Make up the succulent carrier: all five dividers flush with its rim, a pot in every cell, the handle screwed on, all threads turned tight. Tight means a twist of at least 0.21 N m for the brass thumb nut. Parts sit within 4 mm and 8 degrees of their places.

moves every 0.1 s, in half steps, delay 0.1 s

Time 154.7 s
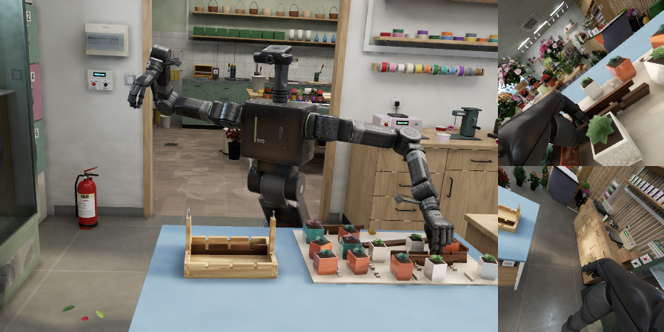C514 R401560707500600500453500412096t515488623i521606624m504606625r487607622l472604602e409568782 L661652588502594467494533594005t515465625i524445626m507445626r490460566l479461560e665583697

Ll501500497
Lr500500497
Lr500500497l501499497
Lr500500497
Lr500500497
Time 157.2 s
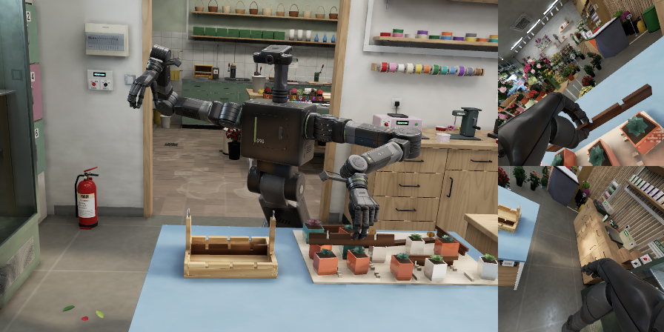C514 R401560706500600500453500412096t515488623i521606624m504606625r487607622l472604602e409568782 L585628558502596472493528596004t515464624i524446626m506445625r490457556l478458551e646575645

L387502469
L387506473504500501500
L386506477
L385506481502498500500
L383504487502498500500e393498454
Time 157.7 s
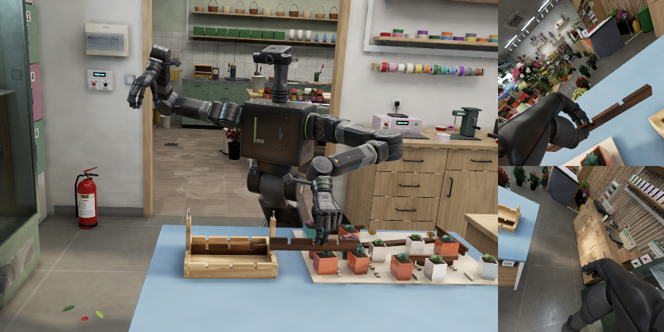C514 R401560706500600500453500412096t515488623i521606624m504606625r487607622l472604602e409568782 L556630550502597475493525597004t515464624i524446626m506445625r490457556l478458551e624574627

L384504495e392498462
L384504507502500500500e401500473
L388506522502500500500e402508479
L391506534e405508486
L397504547e414506493
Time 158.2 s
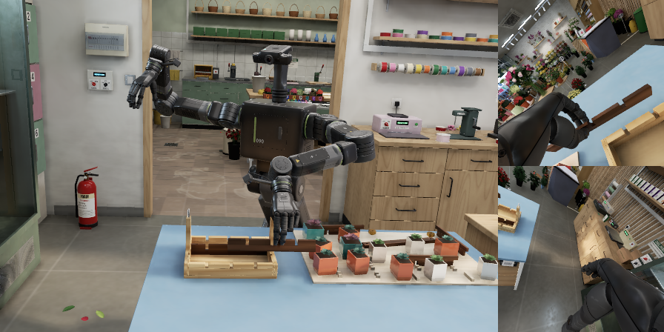C514 R401561706500600500453500412096t515488623i521606624m504606625r487607622l472604602e409568782 L526632551502597477492523597004t515464624i524446626m506445625r490457556l478458551e598574617

L400504554500500500500e416506497
L404510556502500500500e415508501
L419522550e425516504
L443530533e445518507
L471534518
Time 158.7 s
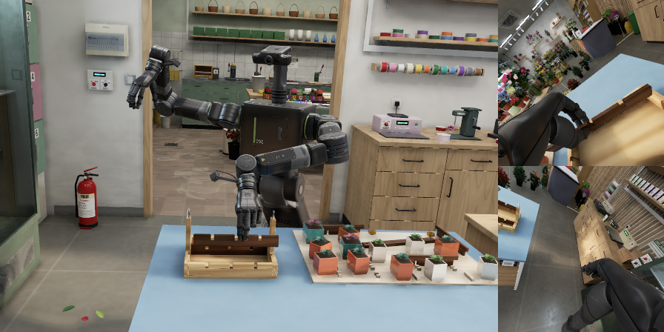C514 R400561706500600500453500412096t515488623i521606624m504606625r487607622l472604602e409568782 L502636563502598478492522597004t515464624i524446626m506445625r490457556l478458551e576576616

L491528507
L502516502
L504506501i499505499
hold
hold
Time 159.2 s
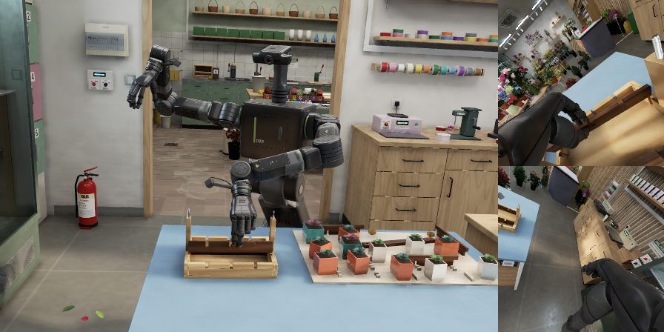C514 R401561706500600500453500412096t515488623i521606624m504606625r487607622l472604602e409568782 L499641564502598478492522597004t515464624i524445626m506445625r490457556l478458551e572580617

hold
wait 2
L504496501
L506496503
hold
hold
